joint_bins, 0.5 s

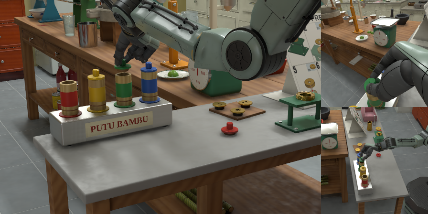R joints 3 27 79 -39 -71 104, 796 -159 203, 64 -2 -76, -4 -100 0, 4, tips 19 40 148, 21 71 150, 8 54 76, -13 52 68. Torso joints 735. Camera -219 866 520, 62 -72 -30, -76 -65 -2

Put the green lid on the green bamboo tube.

129 129 123 129 131 130 0 128 128 128 128 128 128 128 128 128 128 128 128 128
